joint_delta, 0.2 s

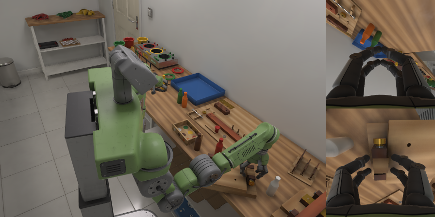R joints -9 24 73 17 62 -150 -81, 599 -115 74, 0 0 -100, -88 48 0, 48, tips 18 -32 147, 18 32 147, -18 32 147, -18 -32 147. L joints 65 -19 76 92 80 -141 -23, 357 550 185, 61 35 -71, -74 57 -35, 0, tips 18 8 146, 18 -5 146, -18 -6 146, -18 7 145. Torso joints 601. Base. Camera -41 -665 961, 25 76 -59, 96 -29 4

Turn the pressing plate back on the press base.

R500494500505498503498499t500501500i500499500m500499500r500501500 Lt500498499i500503498m500504498r500497498 B500500500
